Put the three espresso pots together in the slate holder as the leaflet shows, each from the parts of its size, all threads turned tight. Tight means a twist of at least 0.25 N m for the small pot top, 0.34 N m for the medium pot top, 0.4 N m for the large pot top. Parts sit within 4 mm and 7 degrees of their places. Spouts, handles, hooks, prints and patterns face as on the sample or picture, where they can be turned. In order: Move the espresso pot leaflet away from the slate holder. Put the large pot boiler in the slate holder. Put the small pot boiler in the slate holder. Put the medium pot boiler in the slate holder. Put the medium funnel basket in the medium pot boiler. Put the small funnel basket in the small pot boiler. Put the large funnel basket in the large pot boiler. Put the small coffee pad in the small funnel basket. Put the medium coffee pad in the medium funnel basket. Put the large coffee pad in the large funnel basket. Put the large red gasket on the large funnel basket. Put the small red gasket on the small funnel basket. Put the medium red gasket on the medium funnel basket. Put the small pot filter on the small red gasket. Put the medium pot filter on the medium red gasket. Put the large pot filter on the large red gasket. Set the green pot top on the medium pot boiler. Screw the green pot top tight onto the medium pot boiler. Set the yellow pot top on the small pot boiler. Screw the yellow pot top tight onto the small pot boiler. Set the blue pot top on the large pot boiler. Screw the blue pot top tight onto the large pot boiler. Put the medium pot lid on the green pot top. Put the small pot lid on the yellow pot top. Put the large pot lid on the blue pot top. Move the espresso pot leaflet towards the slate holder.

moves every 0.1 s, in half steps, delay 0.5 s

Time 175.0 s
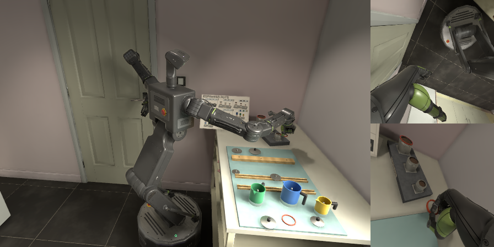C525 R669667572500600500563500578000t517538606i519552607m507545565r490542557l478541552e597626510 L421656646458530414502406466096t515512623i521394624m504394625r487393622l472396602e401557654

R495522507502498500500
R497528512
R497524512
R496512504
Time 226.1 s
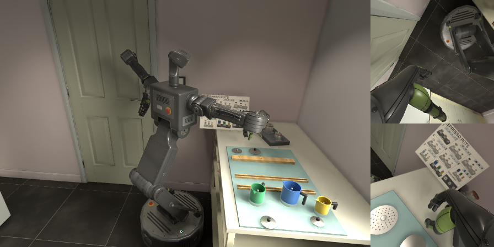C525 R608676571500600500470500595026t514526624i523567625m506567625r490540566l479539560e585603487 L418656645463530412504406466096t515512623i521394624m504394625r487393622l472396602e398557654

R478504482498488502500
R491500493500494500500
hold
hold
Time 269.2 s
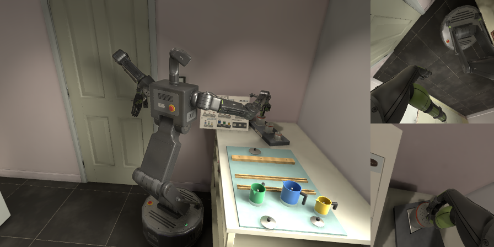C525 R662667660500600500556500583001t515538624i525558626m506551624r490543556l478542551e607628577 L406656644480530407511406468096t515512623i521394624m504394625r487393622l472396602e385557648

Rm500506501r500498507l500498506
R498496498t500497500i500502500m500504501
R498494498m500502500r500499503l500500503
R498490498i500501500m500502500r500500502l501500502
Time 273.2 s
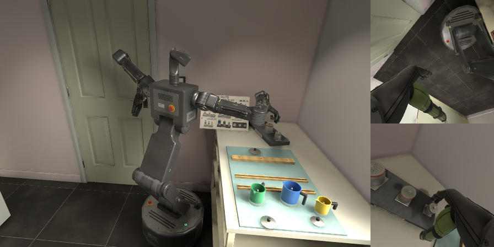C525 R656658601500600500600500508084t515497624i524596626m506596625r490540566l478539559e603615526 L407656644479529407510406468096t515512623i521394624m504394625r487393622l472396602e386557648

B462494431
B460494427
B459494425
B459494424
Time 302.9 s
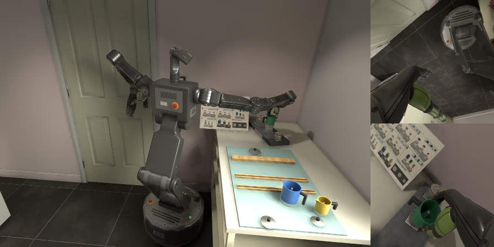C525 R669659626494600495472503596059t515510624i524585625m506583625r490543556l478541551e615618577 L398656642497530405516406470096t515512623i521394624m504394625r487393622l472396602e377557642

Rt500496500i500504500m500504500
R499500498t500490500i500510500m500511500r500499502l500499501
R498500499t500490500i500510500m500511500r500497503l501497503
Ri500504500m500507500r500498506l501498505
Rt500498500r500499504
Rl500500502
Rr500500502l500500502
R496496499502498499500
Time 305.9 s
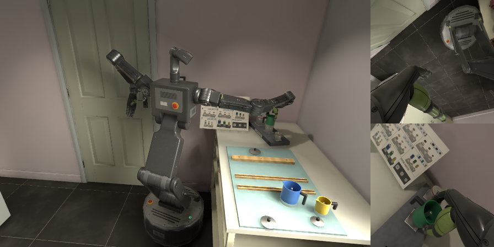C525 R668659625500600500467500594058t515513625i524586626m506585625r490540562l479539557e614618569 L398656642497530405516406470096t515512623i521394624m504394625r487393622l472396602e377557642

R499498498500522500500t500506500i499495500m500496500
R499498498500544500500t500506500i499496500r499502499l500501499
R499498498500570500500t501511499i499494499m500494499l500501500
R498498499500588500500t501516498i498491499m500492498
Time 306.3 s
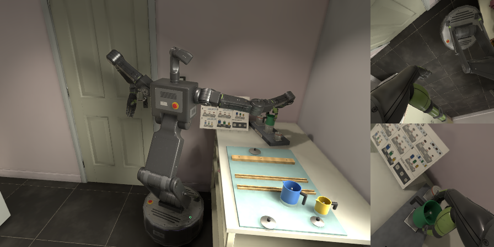C525 R668659625500600500467500594059t515511624i525585626m506585625r490540559l479539553e614618569 L398656642497530405516406470096t515512623i521394624m504394625r487393622l472396602e377557642

R496498499499586502500t501518498i498490499m500491498l500501500
R496498499501576502500t501516499i498491500r500501499
R498500499500570500500t502513499i499492500m500492499l500500499
R498500501500568500500t502512499i499493500m500493500
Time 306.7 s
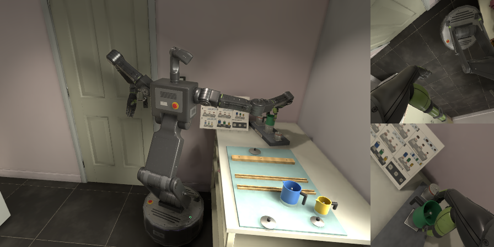C525 R668659625500600500490500600060t515510625i525585626m506585625r490542557l478541552e612611557 L398656642497530405516406470096t515512623i521394624m504394625r487393622l472396602e377557642

R496500501500566500500t501511499m500494500e495468503
R496500499499566502500t501510499e501494504
R498500499499574502500e509534505
R500500500500582500500
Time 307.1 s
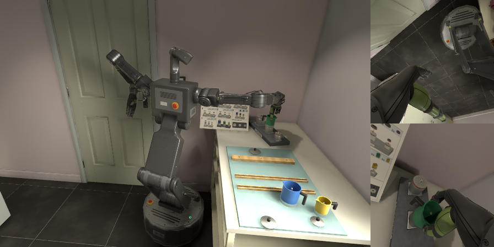C525 R668659625500600500549500587059t515511624i524585625m506585625r490543557l478542552e608595549 L398656641497530405516406470096t515512623i521394624m504394625r487393622l472396602e377557642

R500500500498590499500
R501498498498594499500
R501498496500586500500i499494500
R501500498499568502500t500510500i499495500m501496499
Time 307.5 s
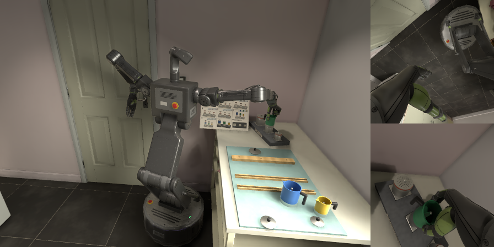C525 R668659625500600500586500552059t515511624i524585625m506585625r490543556l478542551e608594550 L398656642497530405516406470096t515512623i521394624m504394625r487393622l472396602e377557642

R500500500499542502500
Rt500510500i499496500
Rt500513499i499495500
R499498498t501517499i499494500m500494500
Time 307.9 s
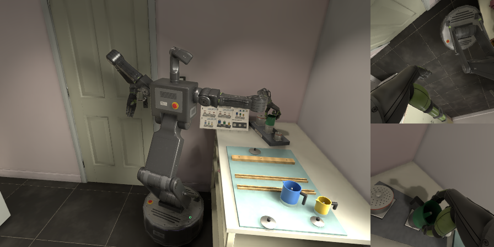C525 R668659625501600501599499488060t516510624i524584625m506584625r490543556l478542551e612617559 L398656642497530405516406470096t515512623i521394624m504394625r487393622l472396602e377557642

Rm500494499
R498498499t500508500i499497500m500497500
R494498500t500499500i499500500m500500499
Rt500497500i500502500m500502500
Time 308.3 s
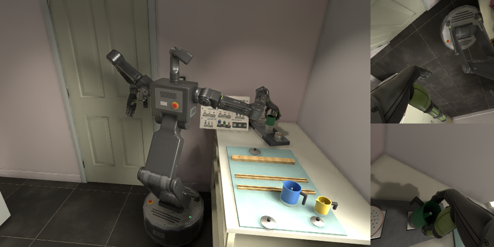C525 R668659625500600501593500463060t515509624i524584625m506584625r490543556l478542551e613624565 L398656642497530405516406470096t515512623i521394624m504394625r487393622l472396602e377557642

R496500501t500495500i500504500m500504500
R496498501t499489500i500510500m500511500r500498502l500499502
R496494501t500491500m500509500r500499503l500499503
R498486499i500505500r500498507l501497504
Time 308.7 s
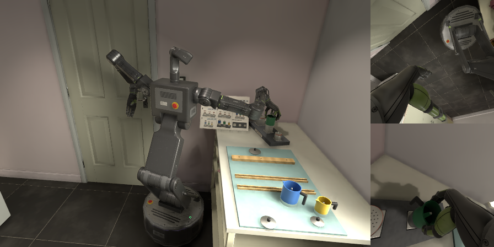C525 R667659625500600500593500463060t515509625i524585626m506584625r490543556l478542551e613623565 L398656642497530405516406470096t515512623i521394624m504394625r487393622l472396602e377557642

R500476500l501499505
R500468500r500500504
R498466501r500500502l500501503
R498472499500488500500i499500500r500500502l500500502
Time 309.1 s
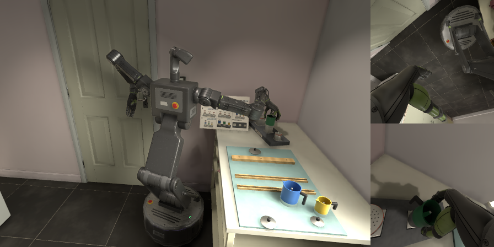C525 R667659625500600500593500463077t515501625i524593626m506592625r490542557l478541552e613623565 L398656642497530405516406470096t515512623i521394624m504394625r487393622l472396602e377557642

R500486500500466500500
R501494498498444499500
R498496499500424500500r500499501l501500501
R496496501502414501500e476368433
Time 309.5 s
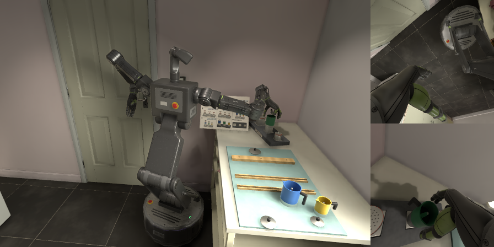C525 R667654625500600501593500463083t515498625i524596626m506595625r490541564l478539557e613623566 L398656642497530405516406470096t515512623i521394624m504394625r487393622l472396602e377557642

R496496501502412501500
R501498498502414501500
R502498499502420499500
R504496501502428499500
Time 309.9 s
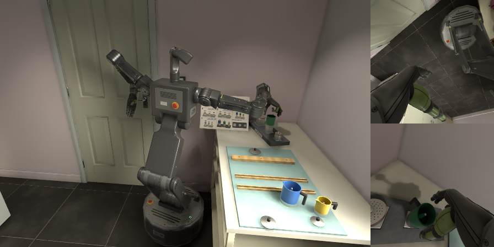C525 R667652625500600499600500494083t515498625i523596626m506595625r490541565l478539559e611608554 L398656642497530405516406470096t515512623i521394624m504394625r487393622l472396602e377557642

R504496501502430499500
R502498501501428498500
R502498501501426498500
R499498502500420500500
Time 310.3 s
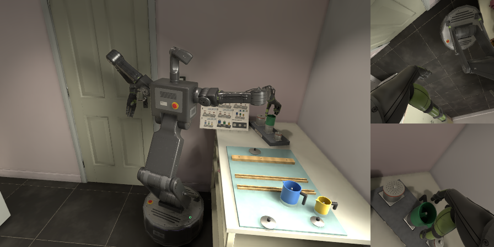C525 R667652625499600499583501556083t515498625i523596626m506595625r490540566l479539560e607593547 L398656641497530405516406470096t515512623i521394624m504394625r487393622l472396602e377557642

R502498501501410498500
R502500501501412498500
R499502502498428499500
R497500503498452499500
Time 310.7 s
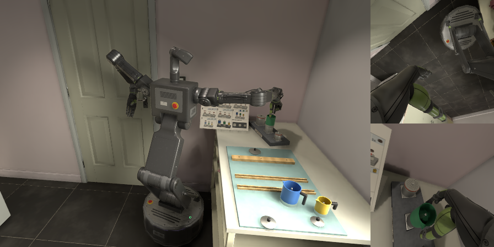C525 R668651625500600500542500591083t515498625i523596626m506595625r490540566l479539560e609600549 L398656641497530405516406470096t515512623i521394624m504394625r487393622l472396602e377557642

R496496501499478498500
hold
hold
hold
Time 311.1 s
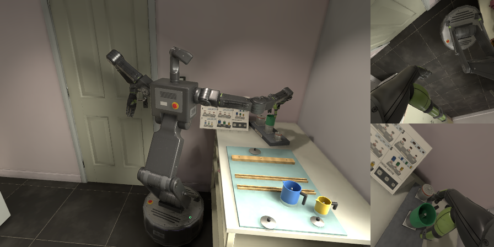C525 R668652625500600501480499598083t515498625i523596626m506595625r490540566l479539560e614616567 L398656641497530405516406470096t515512623i521394624m504394625r487393622l472396602e377557642

hold
hold
R501500502
hold
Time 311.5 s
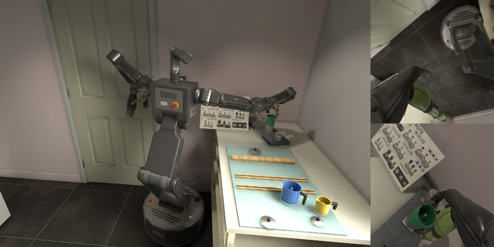C525 R668652625500600501465499594083t515498625i523596626m506595625r490540566l479539560e615616571 L398656642497530405516406470096t515512623i521394624m504394625r487393622l472396602e377557642

hold
hold
R498506501
R498518501
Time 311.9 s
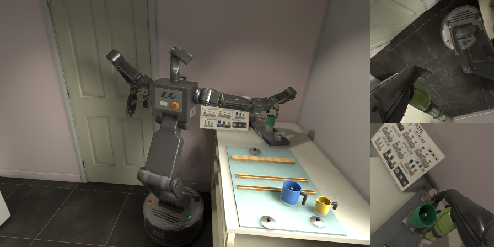C525 R668652625500600500466500594083t515498625i523596626m506595625r490540566l479539560e615616571 L398656642497530405516406470096t515512623i521394624m504394625r487393622l472396602e377557642

R498526501
R498528501t500505500i500495500m500494500
R500522500t500511500i500489500m500488500
R498514499t500511500i500489500
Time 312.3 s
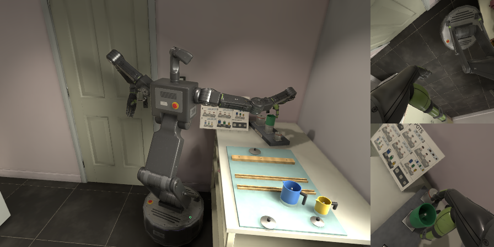C525 R668653625500600500466500594083t515498625i523596626m506595625r490540566l479539560e615617571 L398656642497530405516406470096t515512623i521394624m504394625r487393622l472396602e377557642

Rt499504500i500497500m500495500
R498500499t499503500i500503500m500501500
Rt500506500i500497500m500496500
Rt501523497i500487499m500488498r500500498l500500498
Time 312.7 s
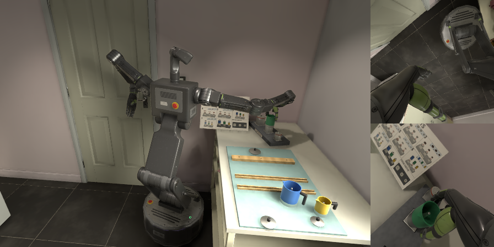C525 R668659626500600500466500594072t516503625i523590626m506589625r490540566l479539560e615618571 L398656642497530405516406470096t515512623i521394624m504394625r487393622l472396602e377557642

Rt503537492i499479498m499480496r500500497
R498498499500504500500t503538491i499480498m499480495r500500497l501500497
R498498499500520500500t502533493m500481496r500500497
R499498498500542500500t502525496i499485499m500485497r500500497l501501498
R499498498499566502500t502517497i499489499m500489498r500500497l500500498
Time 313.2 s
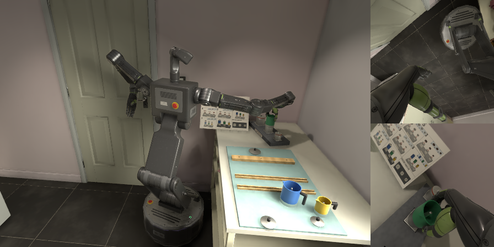C525 R668660626500600500466500594061t515510625i523586626m506585625r490540566l479539560e615619571 L398656642497530405516406470096t515512623i521394624m504394625r487393622l472396602e377557642

R496498499499584502500t502511499i499493500m500492499r500500497l500500498
R494498498500584500500t501508500i499495500m500494500l500500498e478402438
R494498498502576501500t501506500i499496500m500495500r500501497l500501498
R496500499502572501500t501505500i499497500m500495500r500501499e484434483
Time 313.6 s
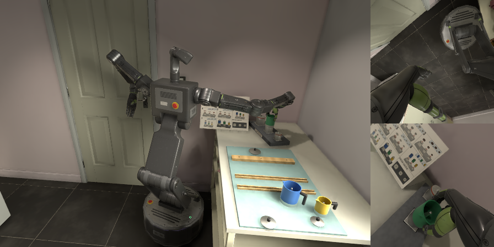C525 R668660626500600500476500597058t514512625i524585626m506584625r490540562l479539556e613617563 L398656642497530405516406470096t515512623i521394624m504394625r487393622l472396602e377557642

R496500499499566502500t502508500i499495500m500494499r500502500
R494500500499562502500t502513499i499493500m500492499r500502500
R494500500499562502500t502517498i499491499m500490498r500501499l500501499e497470510
R494502500499566502500i499490499r499501498e505510505
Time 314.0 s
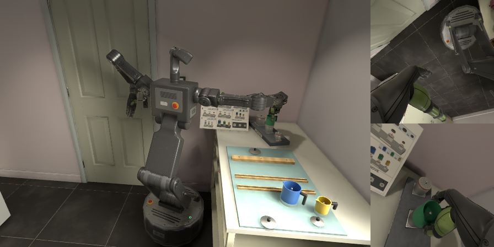C525 R668660625500600500534500594060t514510625i524585626m506584626r490540559l479540554e609599550 L398656641497530405516406470096t515512623i521394624m504394625r487393622l472396602e377557642

R496502501498574501500t502515498l500501499e513546506
R498500501498572499500t502512499i499492500m500491499
R498500501500562500500t502510499i499494500m500492499r500501499l500500499
R498500499500548500500t501506500i500496500m500495500
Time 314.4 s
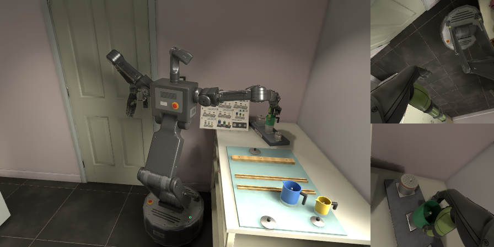C525 R668660625500600500574500567059t515511625i524585626m506584625r490542558l479541553e607589551 L398656642497530405516406470096t515512623i521394624m504394625r487393622l472396602e377557642

R498498499t500501500i500499500m500499500r500499500l500500501
R498498499499508502500t500499500i500502500m500502500r500499501l500500501
Rt500497500i500504500m500504500
Rt500492500i500507500m500507500r500500501l501499501
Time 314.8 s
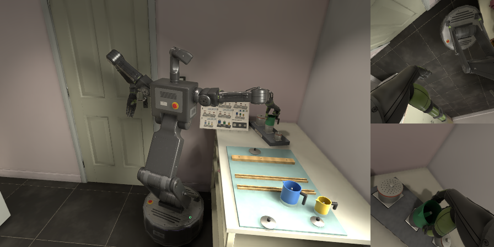C525 R667660626500600500598500521059t514510624i524585625m506584625r490542557l478542552e610599552 L398656641497530405516406470096t515512623i521394624m504394625r487393622l472396602e377557642

Rt501489500i500510500m500511500r500499504l500500501
Rt501492500i500506500m500507500l501498503
Rl500499503
Rr500500502l501497504
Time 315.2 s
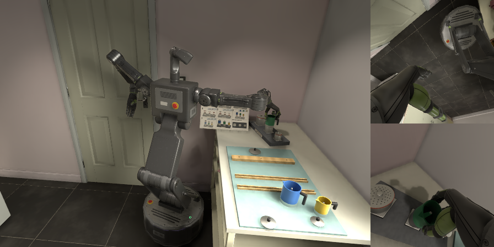C525 R667660626500600501600500505063t514509624i524587625m506586625r490542557l478542552e611606554 L398656642497530405516406470096t515512623i521394624m504394625r487393622l472396602e377557642

Rr500500502
Rr500500502l501499503
R498496501r500500502
R498490501r500500502
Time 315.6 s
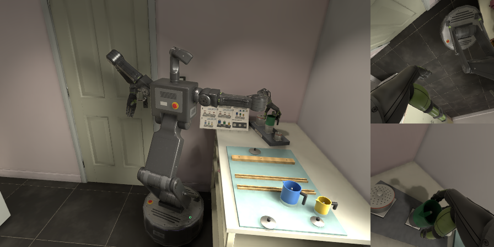C525 R667660626500600500600500505082t515499624i524596625m506596625r490541561l478540554e611606554 L398656642497530405516406470096t515512623i521394624m504394625r487393622l472396602e377557642

R498480499r500500502l500501501
R500470500
R500464500r500499501
R498470501498492499500
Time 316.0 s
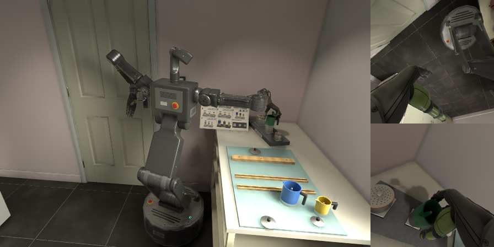C525 R667660626500600500600500505083t515498624i524596625m506596625r490541563l479538558e611606554 L398656642497530405516406470096t515512623i521394624m504394625r487393622l472396602e377557642

R498482501498474499500
R498494501500454500500
R498496499502434501500
R501496498502424501500
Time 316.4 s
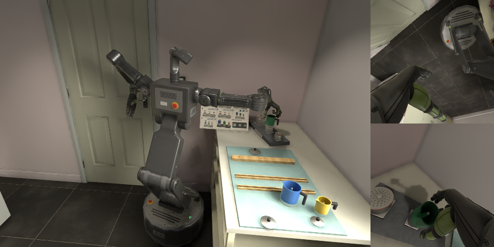C525 R667654626500600501600500505083t515498624i524596625m506596625r490541565l478539559e611605554 L398656642497530405516406470096t515512623i521394624m504394625r487393622l472396602e377557642

R502496499501424498500
R502498499501428498500
R504498499501428498500
R502498501501428498500
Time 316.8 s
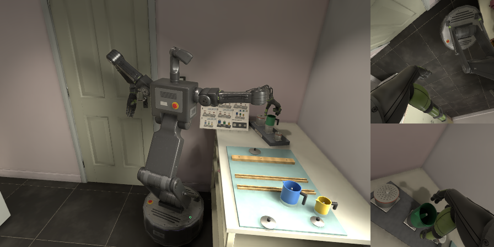C525 R667652626499600500593501537083t515498624i524596625m506596625r490540566l479539559e608592550 L398656642497530405516406470096t515512623i521394624m504394625r487393622l472396602e377557642

R499498502500428500500
R499498504500436500500
R499498502502450499500
R498498499501472498500
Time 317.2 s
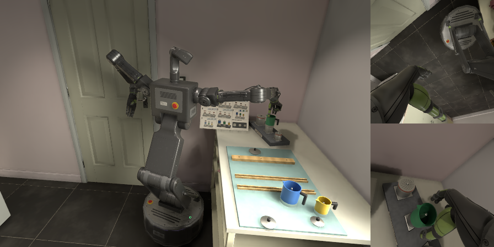C525 R668652625500600500559500581083t515498624i524596625m506596625r490540566l479539559e607594548 L398656641497530405516406470096t515512623i521394624m504394625r487393622l472396602e377557642

R498498499
hold
hold
R498508499
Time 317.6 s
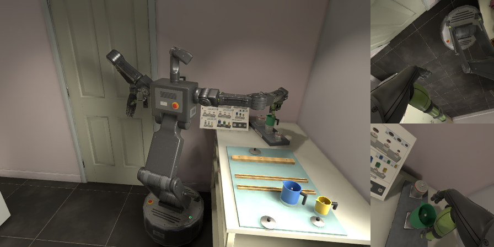C525 R668652625500600501516499599083t515498624i524596625m506596625r490540566l479539559e610605553 L398656641497530405516406470096t515512623i521394624m504394625r487393622l472396602e377557642

R500518500
R500526500
R498528499t500506500i500493500m500494500
R498522499t500512500i500487500m500488500
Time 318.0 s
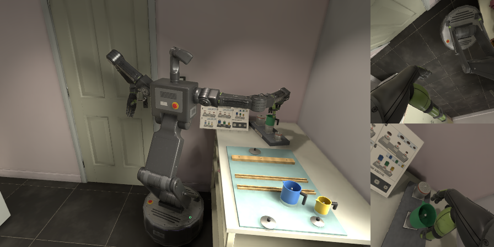C525 R668652625500600500512500599083t515498624i524596625m506596625r490540566l479539559e611606553 L398656641497530405516406470096t515512623i521394624m504394625r487393622l472396602e377557642

R498514501t500511500m500489500
Rt500510500i500496500m500496499r500500499
Rt501521498i499491500m500492498r500500497l500500498
Rt502533494i498485499m500486497l501500497
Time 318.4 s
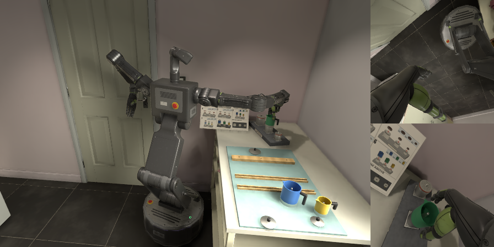C525 R668658625500600500512500599080t515499624i524594625m506594625r490540566l479539559e611606553 L398656642497530405516406470096t515512623i521394624m504394625r487393622l472396602e377557642

Rt502529495r500500497
R500498500i499481498m499482497r500500497l501501497
R500498500500504500500t501523496i499484499m500486498
R500498500500522500500t501518498i499488499m500489499r500500497l500500498
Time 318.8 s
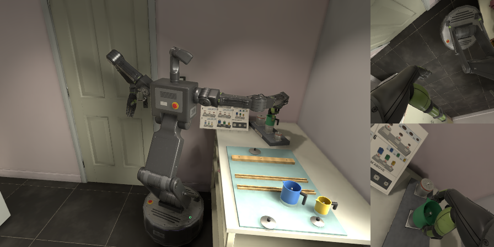C525 R668660625500600500512500599060t515511624i524586625m506586625r490540565l478539559e611606553 L398656642497530405516406470096t515512623i521394624m504394625r487393622l472396602e377557642

R498500499500542500500t500513499i499491500m500492500r500501497l500500498
R496500499500554500500t500509499i499493500m500494500l500500498
R497500497499560502500t500507500i499494500m500495500r500501498l500501498
R498502499499564502500t501506500i499495500
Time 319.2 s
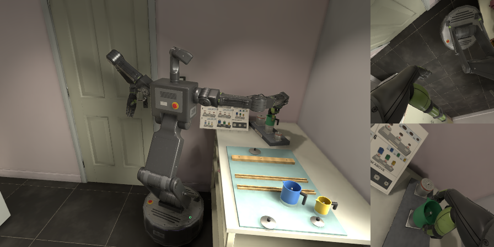C525 R668660625500600500513500599058t515511625i524584625m506585625r490540561l479540555e611606553 L398656642497530405516406470096t515512623i521394624m504394625r487393622l472396602e377557642

R496502499499564502500t501509499i499493499m500493499r500501499l500501499e493452504
R496502501499562502500t501514499i499491500m499492499l500501499
R496502501498562501500t502516499i499490500m499490499r499501499e500462523
R494502500498568501500t502515499m500491499r499501499
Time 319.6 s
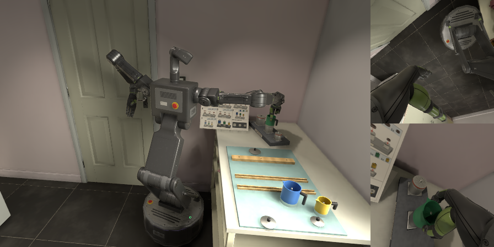C525 R668660625500600500549500587060t514510624i524585625m507585625r490541558l479540553e608596549 L398656642497530405516406470096t515512623i521394624m504394625r487393622l472396602e377557642

R494502500498576501500t502514499r500501499
R496502499499582502500t501513499i499491499e519530528
R499502496499576502500m500492499
R499502496499570502500e514486554
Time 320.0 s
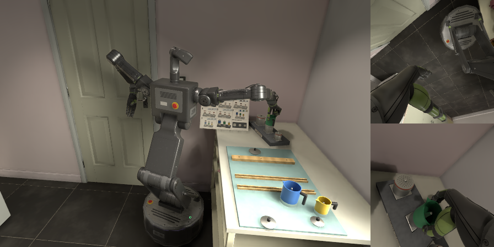C525 R668659625500600500583500555059t515510624i524585625m506585625r490542557l478541551e607587552 L398656642497530405516406470096t515512623i521394624m504394625r487393622l472396602e377557642

R497502497498566501500t500512499
R496502499498560501500t500512499i499493500m499494499
R496502499499552502500t500509499i499494500m500495499
R496502499499532502500t500504500i500498500m500498500
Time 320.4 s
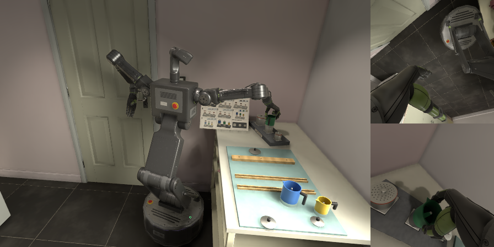C525 R668660626500600501600500501059t515511625i524585625m507585625r490543556l478542551e611591558 L398656642497530405516406470096t515512623i521394624m504394625r487393622l472396602e377557642

Rt500499500i500501500m500501500
Rt500497500i500503500m500503500
Rt500495500i500504500m500505500
Rt500489500i499510500m500511500r500498503l500500502
